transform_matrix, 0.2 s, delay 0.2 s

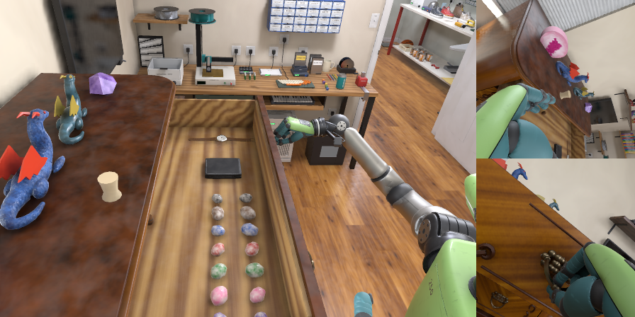R 530 -508 30, 66 24 -71, 67 24 70, 0, tips 11 46 121, 17 51 125, 6 45 63, -10 43 56, -22 42 51. L 387 280 332, 36 -92 13, -87 -29 39, 96, tips 15 12 123, 21 -106 124, 4 -106 125, -13 -107 122, -28 -104 102. Camera 410 468 635, 20 -80 -57, -96 -27 4
right matrix: -0.336 0.668 0.664 0.530 0.942 0.239 0.236 -0.508 -0.001 0.705 -0.709 0.030; gripper: 0.000; thumb: 0.011 0.046 0.121; index: 0.017 0.051 0.125; middle: 0.006 0.045 0.063; ring: -0.010 0.043 0.056; little: -0.022 0.042 0.051
left matrix: 0.325 -0.873 0.363 0.387 0.260 -0.287 -0.922 0.280 0.909 0.394 0.134 0.332; gripper: 0.096; thumb: 0.015 0.012 0.123; index: 0.021 -0.106 0.124; middle: 0.004 -0.106 0.125; ring: -0.013 -0.107 0.122; little: -0.028 -0.104 0.102

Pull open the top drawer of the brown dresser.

right matrix: -0.339 0.663 0.667 0.525 0.941 0.243 0.236 -0.507 -0.005 0.708 -0.706 0.034; thumb: 0.011 0.043 0.122; index: 0.017 0.053 0.125; ring: -0.011 0.042 0.056; little: -0.021 0.041 0.052
left matrix: 0.324 -0.874 0.363 0.386 0.260 -0.287 -0.922 0.280 0.910 0.393 0.134 0.332
